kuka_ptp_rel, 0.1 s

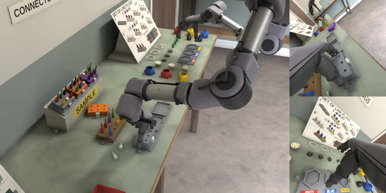R joints 0 -10 110 -11 -60 2, 514 -233 142, 23 0 -97, 97 -10 23, 96, tips 15 -12 123, 26 105 124, 5 106 125, -16 106 122, -40 102 103. L joints -14 53 89 91 -70 -88, 313 469 29, 0 0 -100, -26 96 0, 96, tips 15 9 124, 26 -102 125, 5 -103 125, -11 -41 64, -27 -38 57. Torso joints 547. Base. Camera -176 1173 786, 47 -68 -56, -82 -57 0

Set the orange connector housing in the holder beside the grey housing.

; hold
